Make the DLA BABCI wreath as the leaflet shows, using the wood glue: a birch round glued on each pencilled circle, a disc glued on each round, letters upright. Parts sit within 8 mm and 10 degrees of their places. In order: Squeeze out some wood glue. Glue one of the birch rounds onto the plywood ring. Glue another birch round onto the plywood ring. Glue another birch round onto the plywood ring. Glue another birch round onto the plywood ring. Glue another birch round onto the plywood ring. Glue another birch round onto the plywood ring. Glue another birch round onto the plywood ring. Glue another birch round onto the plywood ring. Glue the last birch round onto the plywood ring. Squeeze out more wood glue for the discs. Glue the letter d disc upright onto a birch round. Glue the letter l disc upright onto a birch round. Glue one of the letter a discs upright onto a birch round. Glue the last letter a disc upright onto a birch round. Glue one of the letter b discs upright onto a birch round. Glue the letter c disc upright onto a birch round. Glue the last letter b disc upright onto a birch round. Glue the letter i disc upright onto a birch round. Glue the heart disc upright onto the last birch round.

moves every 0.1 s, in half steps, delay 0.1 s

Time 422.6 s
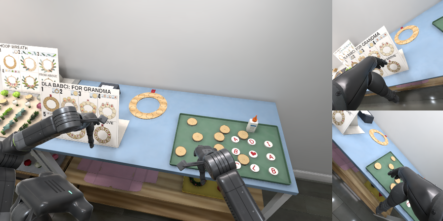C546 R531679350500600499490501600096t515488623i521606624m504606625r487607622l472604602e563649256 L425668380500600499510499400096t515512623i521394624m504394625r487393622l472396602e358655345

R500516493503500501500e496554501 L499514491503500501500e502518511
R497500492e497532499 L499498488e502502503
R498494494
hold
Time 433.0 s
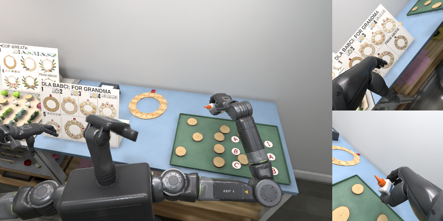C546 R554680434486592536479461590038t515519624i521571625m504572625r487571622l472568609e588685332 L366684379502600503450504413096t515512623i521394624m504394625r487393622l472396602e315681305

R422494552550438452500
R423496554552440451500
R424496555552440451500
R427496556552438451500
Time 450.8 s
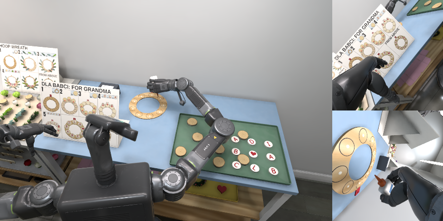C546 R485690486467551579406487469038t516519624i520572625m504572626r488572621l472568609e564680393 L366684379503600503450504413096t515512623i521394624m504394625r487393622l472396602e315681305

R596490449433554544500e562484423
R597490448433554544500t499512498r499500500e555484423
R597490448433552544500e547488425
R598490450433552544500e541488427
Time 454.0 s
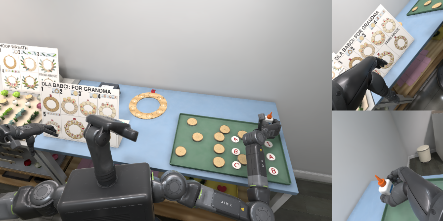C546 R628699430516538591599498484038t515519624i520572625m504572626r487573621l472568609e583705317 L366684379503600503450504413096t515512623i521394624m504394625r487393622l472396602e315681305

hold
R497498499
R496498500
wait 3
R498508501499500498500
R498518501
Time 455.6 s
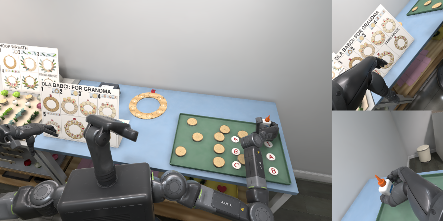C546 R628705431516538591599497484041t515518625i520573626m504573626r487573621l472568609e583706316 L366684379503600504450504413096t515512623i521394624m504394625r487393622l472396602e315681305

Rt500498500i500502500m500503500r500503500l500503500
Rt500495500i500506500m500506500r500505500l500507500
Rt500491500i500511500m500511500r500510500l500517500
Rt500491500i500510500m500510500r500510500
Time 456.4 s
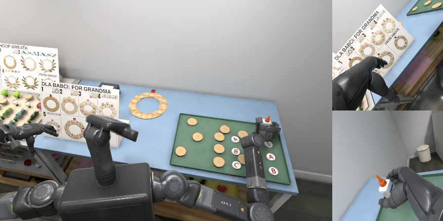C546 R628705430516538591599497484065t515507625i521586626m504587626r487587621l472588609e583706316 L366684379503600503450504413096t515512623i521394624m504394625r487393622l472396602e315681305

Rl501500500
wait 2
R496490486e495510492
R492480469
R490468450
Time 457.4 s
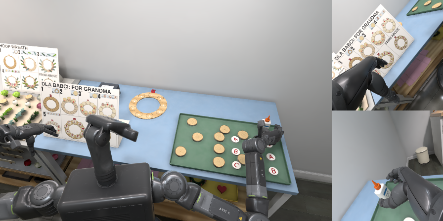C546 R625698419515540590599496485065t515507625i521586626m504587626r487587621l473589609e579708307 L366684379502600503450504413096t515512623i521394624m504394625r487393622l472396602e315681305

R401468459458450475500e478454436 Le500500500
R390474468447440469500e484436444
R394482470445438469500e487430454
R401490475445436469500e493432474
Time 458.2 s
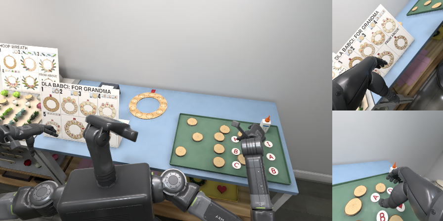C546 R589693403488586549575476562065t515507625i521586626m504587626r487587621l473589609e575689292 L366684379503600503450504413096t515512623i521394624m504394625r487393622l472396602e315681305

R429508488450442473500
R439506489456450476500
R451506493465460482500
R464504495475472487500e516488537
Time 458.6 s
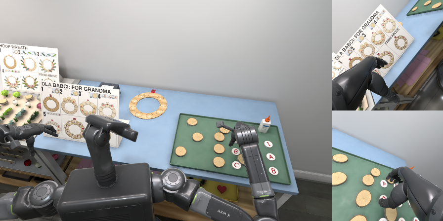C546 R575695398495599511539492592065t515507625i521586626m504587626r487587621l473589609e580679300 L366684379503600504450504413096t515512623i521394624m504394625r487393622l472396602e315681305

R476504496483482492500
R489500498492490495500
R496500500496496498500
hold
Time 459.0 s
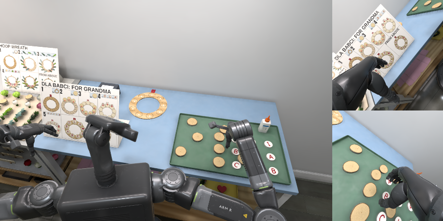C546 R571696397500600500528500596065t515507625i521586626m504587626r487587621l473589609e581678303 L366684379503600503450504413096t515512623i521394624m504394625r487393622l472396602e315681305

hold
R500498500
Rt500499500i501502500
Rt500495501i501506501m501503500r500494499
Rt500489500i502510501m501510500r501473490l502481501
Rt500485499i502515499m502515500r502456467l506456487
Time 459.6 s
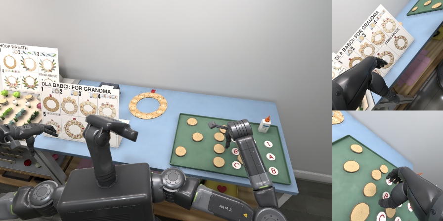C546 R571696397500600500527500596068t515505625i521589626m504587626r487585621l473589609e581678304 L366684379503600504450504413096t515512623i521394624m504394625r487393622l472396602e315681305

Rt500486498m502515499r503464451l506453463
Ri501508498m501510499r501483459l502474453
Rl501494469
Rr500500494l500501486
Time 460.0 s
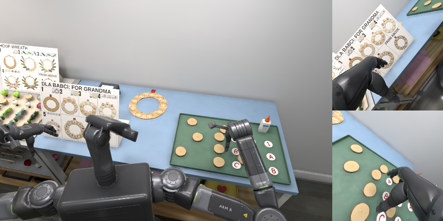C546 R571696397500600500528500596096t515488623i523605625m506605625r490540570l478538568e581678303 L366684379503600504450504413096t515512623i521394624m504394625r487393622l472396602e315681305

Rr501500498l501500498
R495500503500496500500t500510501i500495501m500494500l500501497
R488504507500490500500t500515501i500489501m500488500
R476508515500476500500t500514501i500488501m500488500
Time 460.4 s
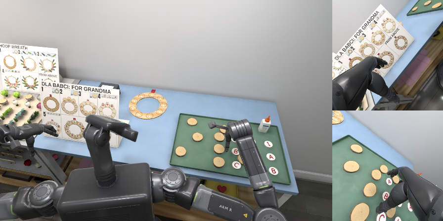C546 R570696397500600500527500596096t515490624i523604625m506605625r490540567l479538562e581678304 L366684379503600504450504413096t515512623i521394624m504394625r487393622l472396602e315681305

R463514524500464500500t500505500i500490500m500495500
R448518533500450500500t500502500i500496500m500495500
R434524542500438500500t500503500i500501500m500499500
R426526547500436500500t500508500i500501500m500497500r500501498l501500498
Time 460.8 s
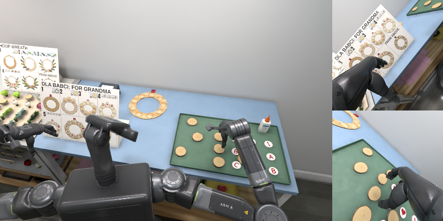C546 R564699401500600500505500600075t515503624i523591626m506594625r490540566l478539560e583679307 L366684379503600504450504413096t515512623i521394624m504394625r487393622l472396602e315681305

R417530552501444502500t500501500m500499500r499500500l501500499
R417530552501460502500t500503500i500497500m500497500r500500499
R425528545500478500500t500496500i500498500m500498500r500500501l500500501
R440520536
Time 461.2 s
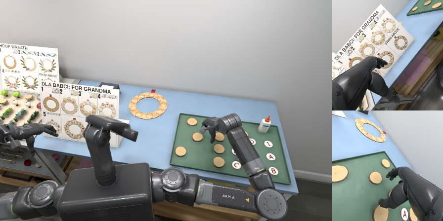C546 R549705411500600500468500595069t515507624i523591626m506591625r490540566l479539559e587680320 L366684379503600504450504413096t515512623i521394624m504394625r487393622l472396602e315681305

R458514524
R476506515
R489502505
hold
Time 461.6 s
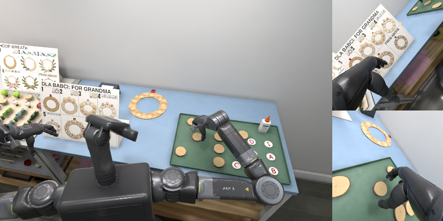C546 R539708416500600500465500594071t515504624i523590626m506590625r490540566l479539560e588680330 L366684379503600503450504413096t515512623i521394624m504394625r487393622l472396602e315681305

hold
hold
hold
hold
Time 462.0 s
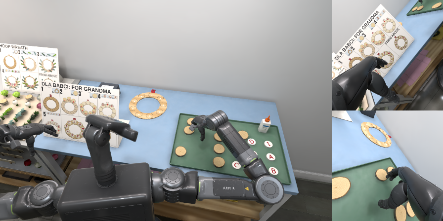C546 R539708416500600500465500594071t515504624i523590626m506590625r490540566l479539560e588680330 L366684379503600503450504413096t515512623i521394624m504394625r487393622l472396602e315681305

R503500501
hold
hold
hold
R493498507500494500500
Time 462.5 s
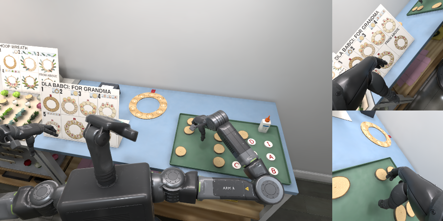C546 R539708416500600500465500594071t515504624i523590626m506590625r490540566l479539560e588680330 L366684379503600503450504413096t515512623i521394624m504394625r487393622l472396602e315681305

R485498514500486500500
R473500529500474500500
R465500539500466500500
R461500543500464500500
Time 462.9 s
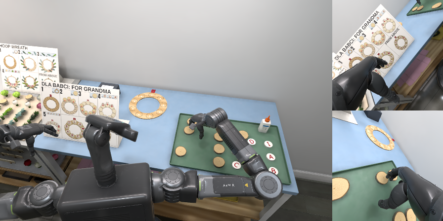C546 R536708420500600500454500589071t515504624i523590626m506590625r490540566l479539560e588681334 L366684379503600504450504413096t515512623i521394624m504394625r487393622l472396602e315681305

R465498539500466500500
R475498528501474502500
R483496518501482502500
R492498510
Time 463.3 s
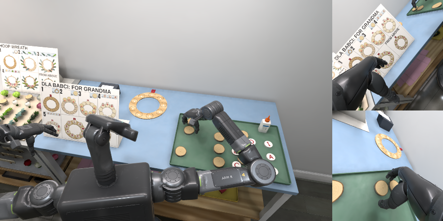C546 R530709427500600500437500578071t515504624i523590626m506590625r490540566l479539560e587682347 L366684379503600503450504413096t515512623i521394624m504394625r487393622l472396602e315681305

hold
R500498500500500500500
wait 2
R499510498
R497524499
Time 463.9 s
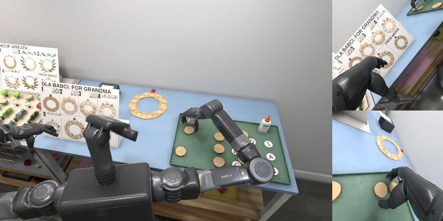C546 R529708428500600500435500576071t515504624i523590626m506590625r490540566l479539560e587683349 L366684379503600503450504413096t515512623i521394624m504394625r487393622l472396602e315681305

R499534498
R499536498
R499528498
R499518498
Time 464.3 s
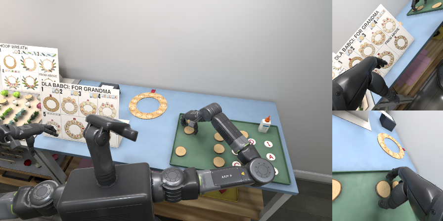C546 R529714428500600500435500576071t515504624i523590626m506590625r490540566l479539560e587683348 L366684379503600503450504413096t515512623i521394624m504394625r487393622l472396602e315681305

R500508500
hold
R502502499
Rm501501501
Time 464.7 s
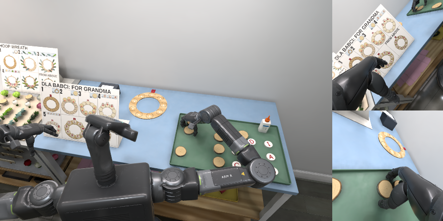C546 R528716428500600500435500576071t515504624i523590626m506589625r490540566l479539560e587683347 L366684379503600503450504413096t515512623i521394624m504394625r487393622l472396602e315681305

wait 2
R501498497
Rt500505500i500496500m500495500
R499498498
R500498500t500505500i500496500
Rt500505500i500496500m500495500
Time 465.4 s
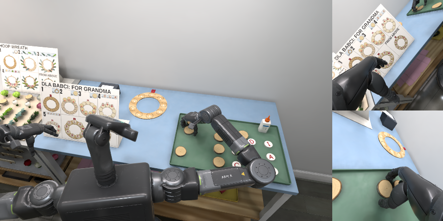C546 R529716428500600500435500576065t515507624i523587626m507586625r490540566l479539560e587683347 L366684379503600503450504413096t515512623i521394624m504394625r487393622l472396602e315681305

Ri500496500m500495500
Rt500504500i500496500m500495500
Rt500504500i500496500m500495500
Rt500504500i500496500m500495500
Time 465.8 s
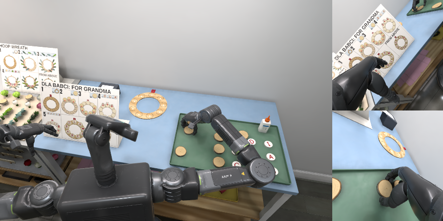C546 R529716428500600500435500576054t515512624i523582626m507580625r490540566l479539560e587683347 L366684379503600503450504413096t515512623i521394624m504394625r487393622l472396602e315681305

Rt500499500i500495500m499500500
Rt500501500i500499500m500499500
Rt500506499i500499499m500497499r500500499l500500499
Rt501512499i500497499m500495499r500500497l500500497
Rt501513499i500495500m500494499l501500497
Ri500495500r500500497
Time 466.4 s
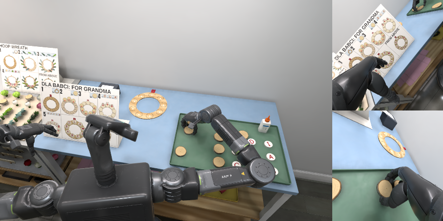C546 R529716428500600500435500576051t515513624i524579625m506579625r490540565l479539559e587683347 L366684379503600503450504413096t515512623i521394624m504394625r487393622l472396602e315681305

Ri499494500m500493499r500500497l501501498
Rr500500497l500500498
Rr500500497l500500498
Rr500500497l500500498
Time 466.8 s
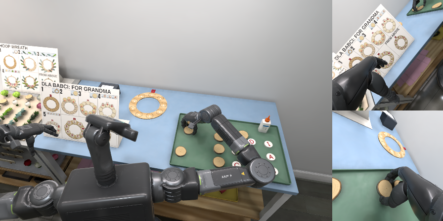C546 R529716428500600500435500576050t515514624i524579626m506578625r490540561l479540556e587683347 L366684379503600503450504413096t515512623i521394624m504394625r487393622l472396602e315681305

hold
R499496498r500501497l500501498
R499482498
R498466501
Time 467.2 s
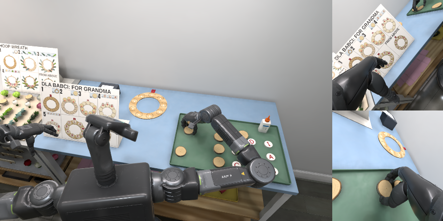C546 R529716428500600500435500576050t515514624i523579626m506578625r491541558l479540553e587683347 L366684379503600503450504413096t515512623i521394624m504394625r487393622l472396602e315681305

R487446513500504500500r499501499l500501499
R470438528500508500500
R440454559500516500500e475506603
R417478586500522500500i500494499r500502499e460504627
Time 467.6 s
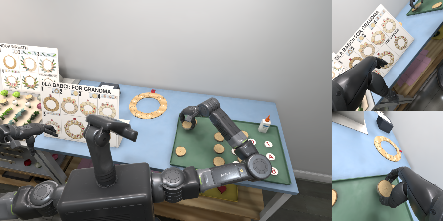C546 R525706432500600500438500578050t515514624i523579626m506578625r490542556l478542552e586684353 L366684379503600504450504413096t515512623i521394624m504394625r487393622l472396602e315681305

R400494604500526500500
R395498607502528499500
R393498608502530499500
R393498608502530499500
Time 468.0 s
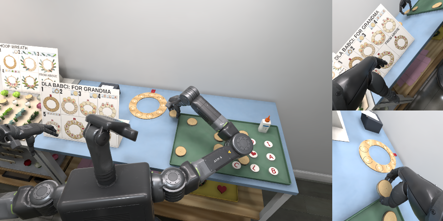C546 R506705451500600499452501588050t515513624i524579625m506578625r490543556l478542551e576684379 L366684379502600503450504413096t515512623i521394624m504394625r487393622l472396602e315681305

R393498608502530499500e394486612
R393500608502530499500e384482602
R394500610503528501500e375480591
R396504608503524501500
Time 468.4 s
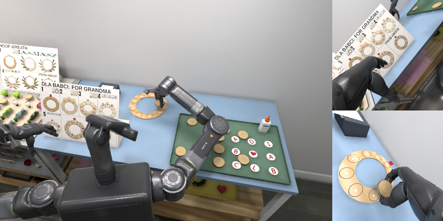C546 R485705472500600499471501596050t515513624i524579625m506578625r490543556l478542551e555682401 L366684379502600503450504413096t515512623i521394624m504394625r487393622l472396602e315681305

R402506603503518501500
R409510595502512499500
R424514581
R439514565
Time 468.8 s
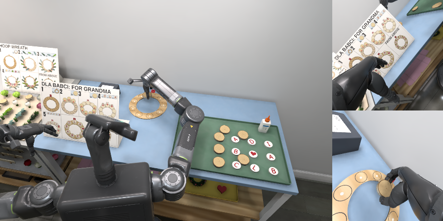C546 R464707493500600498482502598050t515513624i524579625m506578625r490543556l478542551e522679416 L366684379503600503450504413096t515512623i521394624m504394625r487393622l472396602e315681305

R460510545
R474506530
R489502516
R497500507503500501500
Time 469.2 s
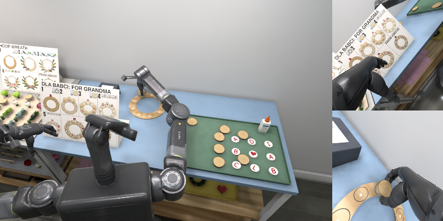C546 R457709500500600499482501598050t515513624i524579625m506578625r490543556l478542551e511679417 L366684379503600503450504413096t515512623i521394624m504394625r487393622l472396602e315681305

hold
hold
hold
hold
hold
